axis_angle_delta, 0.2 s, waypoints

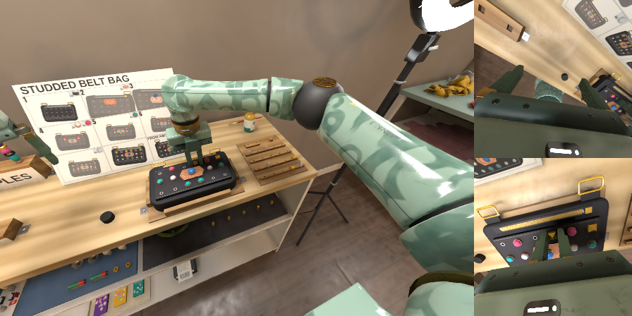R 573 -47 910, 0 1 -100, -1 -100 -1, 19. L 563 309 1020, 0 0 -100, 35 -94 0, 110. Base. Camera 183 -30 1282, 67 -27 -70, -37 -93 0

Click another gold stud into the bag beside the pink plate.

right position: -0.1 -0.1 1.3; rotation: 0.88 0.38 0.29 0.1
left position: 0.0 0.0 0.0
base: 0.0 0.0 0.0
